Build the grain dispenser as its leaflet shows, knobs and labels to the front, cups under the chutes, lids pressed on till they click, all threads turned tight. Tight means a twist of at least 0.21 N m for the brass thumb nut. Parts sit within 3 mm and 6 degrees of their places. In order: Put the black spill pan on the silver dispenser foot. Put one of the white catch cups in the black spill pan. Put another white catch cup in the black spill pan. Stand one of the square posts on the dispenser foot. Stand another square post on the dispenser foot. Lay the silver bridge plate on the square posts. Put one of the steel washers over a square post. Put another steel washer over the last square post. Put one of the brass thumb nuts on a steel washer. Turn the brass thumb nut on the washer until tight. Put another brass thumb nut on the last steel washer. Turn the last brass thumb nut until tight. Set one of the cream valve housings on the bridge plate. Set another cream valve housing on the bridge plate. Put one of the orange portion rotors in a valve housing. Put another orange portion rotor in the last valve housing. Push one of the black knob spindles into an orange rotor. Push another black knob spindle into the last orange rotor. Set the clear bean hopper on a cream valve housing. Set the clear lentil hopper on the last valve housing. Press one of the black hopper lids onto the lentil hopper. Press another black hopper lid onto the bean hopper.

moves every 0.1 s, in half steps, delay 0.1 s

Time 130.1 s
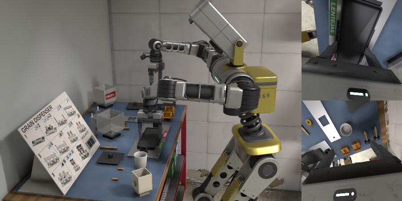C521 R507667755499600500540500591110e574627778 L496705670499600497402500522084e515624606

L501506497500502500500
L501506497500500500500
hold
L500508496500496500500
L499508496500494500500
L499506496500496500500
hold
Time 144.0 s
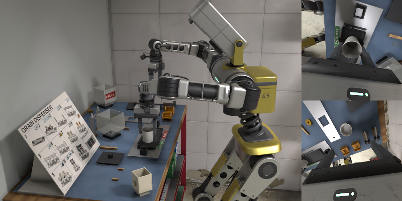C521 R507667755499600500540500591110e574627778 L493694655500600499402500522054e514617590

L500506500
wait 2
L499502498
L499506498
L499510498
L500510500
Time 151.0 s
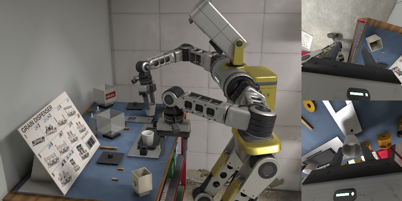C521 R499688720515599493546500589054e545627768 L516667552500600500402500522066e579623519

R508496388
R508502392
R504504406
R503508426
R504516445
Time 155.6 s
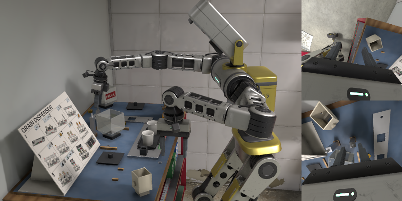C521 R431679709484599504521500598038e511625722 L516667552500600500402500522066e579623519

hold
R500500500
hold
R500502500
R501510502
R501522502
R501538502
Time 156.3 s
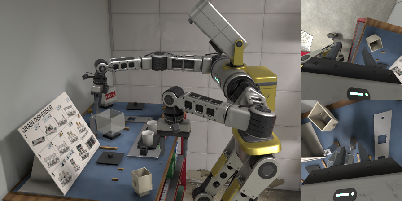C521 R430681709483598504521500598038e510627721 L516667552500600500402500522066e579623519

R500546500
R500540500
R500528500
R500514500
hold
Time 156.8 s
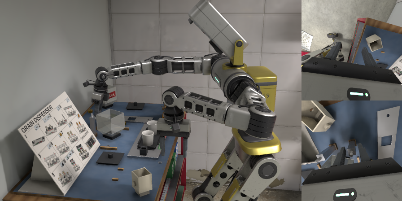C521 R430691710483599504521500598038e510632720 L516667552500600500402500522066e579623519

R500500500
R500500500500500500462
hold
hold
hold
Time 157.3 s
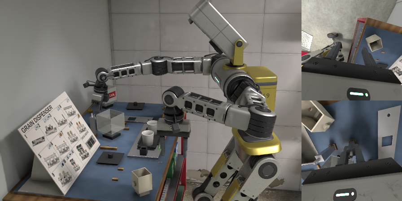C521 R430691710483598504521500598020e510632720 L516667552500600500402500522066e579623519

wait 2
R500484500
R502466499
R509440501
R519418499
R530404501
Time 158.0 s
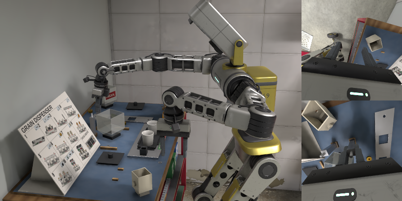C521 R431682709483598504521500598020e511628723 L516667552500600500402500522066e579623519

R542404499
R551416498
R557432497
R568452499
R578472498
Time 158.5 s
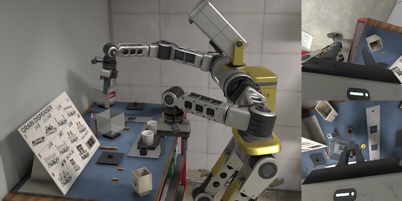C521 R447659709483598504521500598020e519615740 L516667552500600500402500522066e579623519

R585494497e541492561
R587510497e541496557
R589522498
R593530496
R599538496
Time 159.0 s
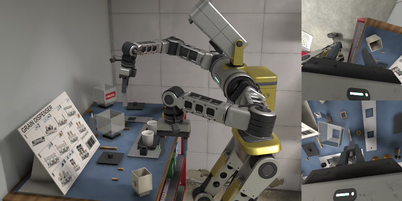C521 R471661708482598504521500598020e531615756 L516667552500600500402500522066e579623519

R604540496
R597538497
R587534497
R568528497
R553524499
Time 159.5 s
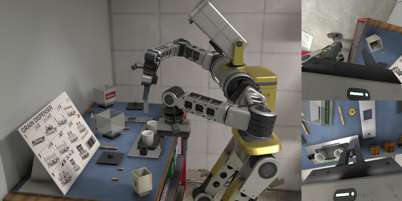C521 R495671706482598504521500598020e542620766 L516667552500600500402500522066e579623519

R546528497
R540532497
R527532498
R515530501
R504518500
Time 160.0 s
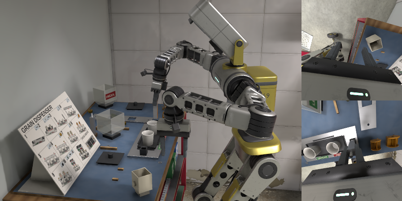C521 R504679706483598504521500598020e546624768 L516667552500600500402500522066e579623519

hold
R500500500
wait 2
R500504500
R498508501e500496500
R498510501
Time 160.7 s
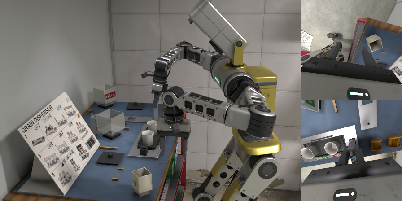C521 R504680706483598504521500598020e546624768 L516667552500600500402500522066e579623519

R500508500
R502510499
R500510500
R500510500
R500510500
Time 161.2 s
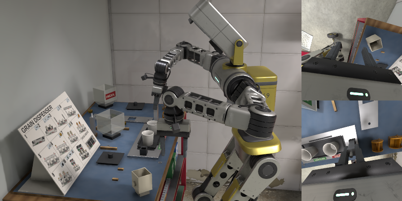C521 R504683706483598504521500598020e546624768 L516667552500600500402500522066e579623519

R500510500
R500510500
R500510500
R500510500
R500508500
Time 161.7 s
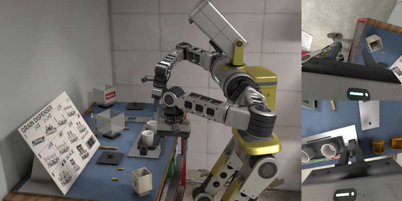C521 R504686706483598504521500598020e546625768 L516667552500600500402500522066e579623519

R500508500
R500510500
R500510500
hold
hold
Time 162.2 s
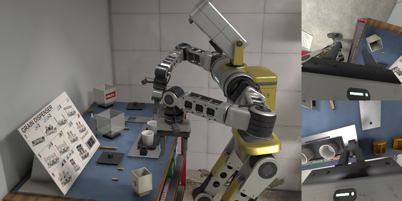C521 R504688706483598504521500598020e545626768 L516667552500600500402500522066e579622519

R500502500500500500514
hold
R500500500
R500496500
R500484500
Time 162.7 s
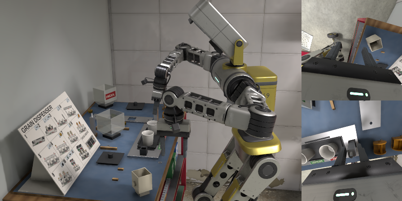C521 R503688706483598504521500598034e545626768 L516667552500600500402500522066e579623519

R498468501
R490452497
R478442493501500502504
R460452490
R441468486501500504500e467480476
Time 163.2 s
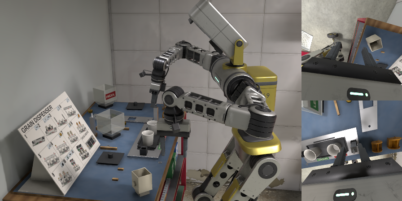C521 R499676705482598504521500598038e543622766 L516667552500600500402500522066e579622519

R424484480500500506500e457486465
R412496476500500506500e453490462
R398502475500500506500
R387500473501500508500
R383500470501500508500
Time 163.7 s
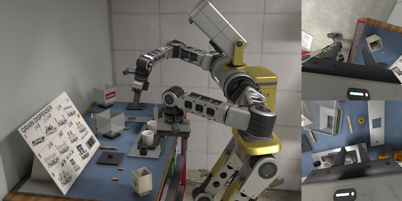C521 R473674699477597505522500598038e529620754 L516667552500600500402500522066e579623519

R383500470504500509500
R384500472502500510500
R386500471501498508500
R398500475501498508500
R415502479501500508500
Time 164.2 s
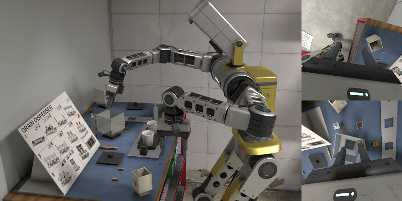C521 R442674692471595506521500598038e515621733 L516667552500600500402500522066e579623519

R431502484
R446504487502500506500
R453510488
R456516491501500504500
R469522493500500504500
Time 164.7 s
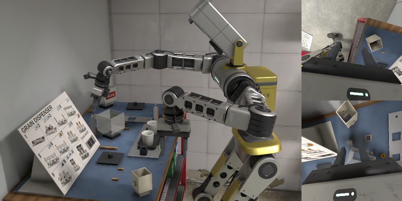C521 R427676688468594507521500598038e509624716 L516667552500600500402500522066e579623519

R483526496
R492518501
R498506501
hold
hold
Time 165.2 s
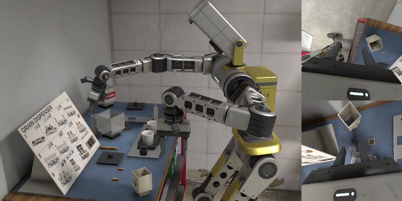C521 R425680688466594507521500598038e509626714 L516667552500600500402500522066e579623519

R500510500
R499524498
R499538498
R500544500
R500540500
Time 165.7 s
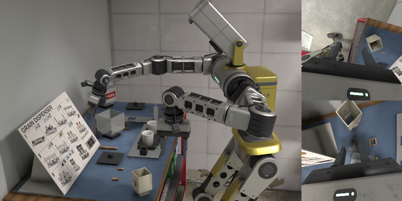C521 R425686688466594507521500598038e509629713 L516667552500600500402500522066e579623519

R500528500
R500514500
hold
hold
R500500500500500500463
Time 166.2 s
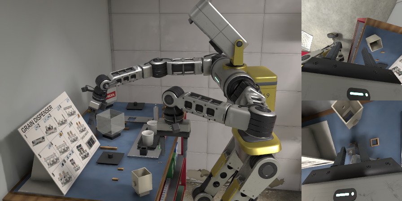C521 R425691688466594507521500598038e509632713 L516667552500600500402500522066e579623519

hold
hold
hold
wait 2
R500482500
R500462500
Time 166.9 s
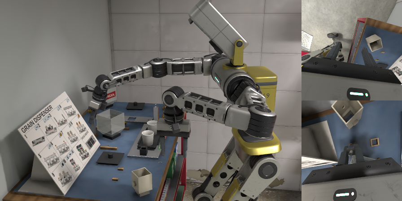C521 R425691688466594507521500598020e509631713 L516667552500600500402500522066e579623519

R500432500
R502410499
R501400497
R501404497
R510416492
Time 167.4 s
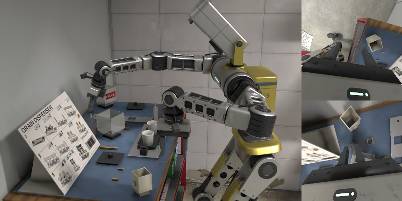C521 R425672688466594507521500598012e509623714 L516667552500600500402500522066e579623519

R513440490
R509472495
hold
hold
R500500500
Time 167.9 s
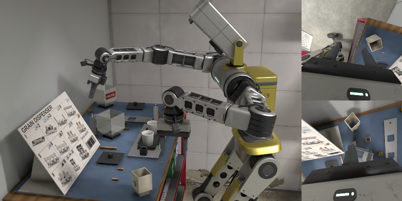C521 R427659686466594507521500598000e510616713 L516667552500600500402500522066e579623519

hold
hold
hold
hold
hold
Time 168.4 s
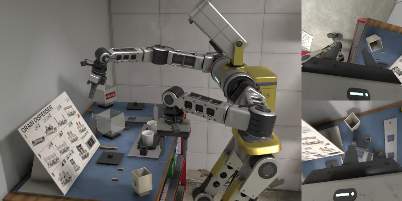C521 R427658686466594507521500598000e510616713 L516667552500600500402500522066e579623519

hold
hold
R498512501500500500538
R497526503
R494546507
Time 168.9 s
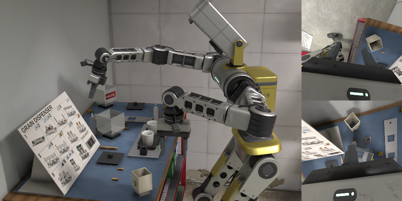C521 R427660686466594507521500598013e510617713 L516667552500600500402500522066e579623519

R492562507
R491570505500498500500
R494568502
R498552501
R500532500
